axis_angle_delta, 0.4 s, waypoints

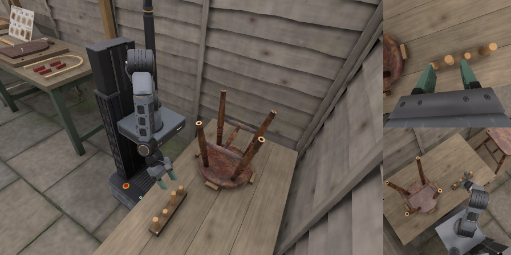R 391 -221 176, 63 -4 -77, -6 -100 0, 53. Base. Camera 735 -606 944, -41 64 -65, 81 58 6

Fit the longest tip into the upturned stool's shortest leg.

position: 4.1 -0.5 -6.3; rotation: 0.39 -0.90 -0.18 0.3
base: 0.0 0.0 0.0
